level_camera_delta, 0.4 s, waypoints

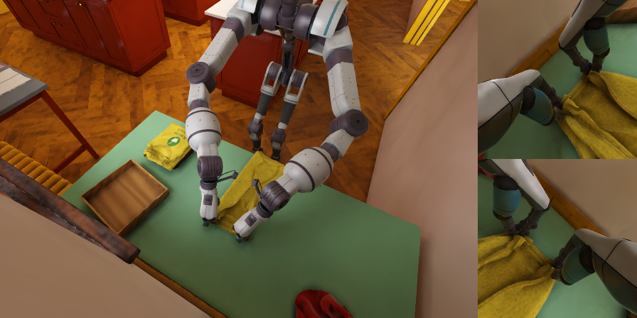R -88 947 354, 0 100 -2, -15 -2 -99, 0, tips 21 45 154, 30 64 155, 6 63 155. L 44 948 294, -1 100 -1, 75 1 66, 0, tips 22 -47 154, 31 -65 155, 6 -62 154. Base. Camera 974, 2 82 58, 100 -2 0

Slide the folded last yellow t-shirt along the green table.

R503475508495501501500t502523492i499484494m501493497 L505473506497501503500t502479492i498515493m501504497 B500500500
